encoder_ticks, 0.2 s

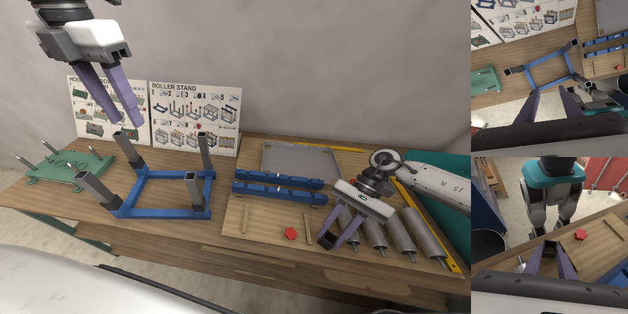R joints 73 45 -91 82 -63 93 -116, 366 -198 37, -57 31 -76, 48 88 0, 32. L joints 127 65 -94 104 -67 114 -137, 380 340 339, 0 0 -100, 0 -100 0, 50. Torso joints 396. Base. Head 15 45. Camera 148 22 527, 68 19 -71, 27 -96 0
2884,2556,1008,2982,1328,3102,725,32,3488,2788,978,3232,1289,3343,494,50,396,0,0,2048,2224,2563

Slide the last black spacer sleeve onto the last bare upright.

2895,2563,1014,2995,1335,3113,738,0,3488,2788,978,3232,1289,3343,494,50,396,0,0,2048,2223,2563
